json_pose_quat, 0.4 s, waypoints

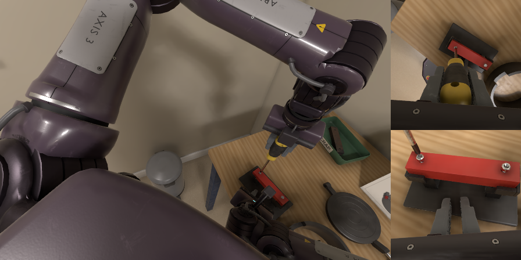R 384 -13 884, 72 -7 -69, -10 -100 0, 13. L 441 18 1087, 0 0 -100, 10 -100 0, 33. Base. Camera 113 44 1506, 47 35 -81, 60 -80 0
{"right": {"position": [0.384, -0.013, 0.884], "rotation": [0.017, 0.918, -0.045, 0.395], "gripper": 0.013}, "left": {"position": [0.441, 0.018, 1.087], "rotation": [0.001, 0.999, 0.048, 0.002], "gripper": 0.033}, "base": [0.000, 0.000, 0.000]}

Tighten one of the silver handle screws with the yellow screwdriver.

{"right": {"position": [0.384, -0.014, 0.877], "rotation": [0.019, 0.919, -0.038, 0.391]}, "left": {"position": [0.440, 0.021, 1.087], "rotation": [0.000, 0.880, 0.475, 0.001], "gripper": 0.000}}
